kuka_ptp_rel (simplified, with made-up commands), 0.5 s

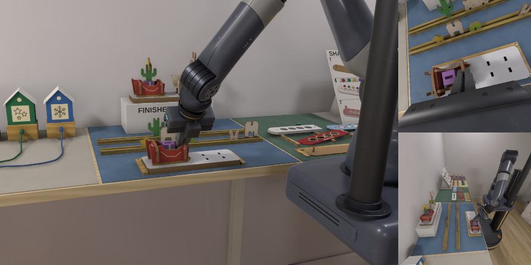R joints -62 41 103 116 -36 116, 374 347 63, 59 0 -81, 0 -100 0, 5. Torso joints 534. Base. Camera -540 629 371, 90 -32 -28, -33 -94 3

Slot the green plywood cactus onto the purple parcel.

PTP_REL {A1 -0.04, A2 -0.94, A3 0.04, A4 1.15, A5 -0.42, A6 -1.37}
GRIP(15.9)
